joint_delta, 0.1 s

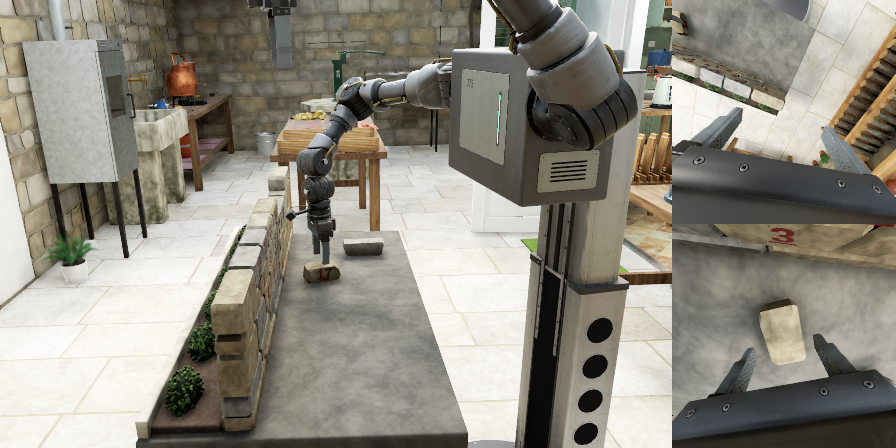R joints 78 62 -123 96 -47 -9 -67, 402 -489 77, 0 0 -100, 15 -99 0, 79. L joints 146 -4 -142 62 -85 73 130, 543 141 671, 0 0 -100, 0 100 0, 110. Torso joints 816. Base. Camera 625 1062 702, -16 -93 -32, -98 18 -3

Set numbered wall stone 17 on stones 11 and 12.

R470483500464530511481500 L500499498499501501500500 B500500500
